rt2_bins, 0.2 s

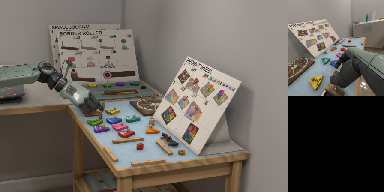R 571 85 52, 69 24 -68, 32 -95 0, 18, tips 19 30 148, 20 82 150, 8 52 90, -13 49 79. Base. Camera 226 -1812 690, 27 92 -29, 96 -27 4

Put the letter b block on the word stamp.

0 123 129 128 130 124 101 214 128 128 128 128 128 128 128 128 128 128 128 128 128 128 128
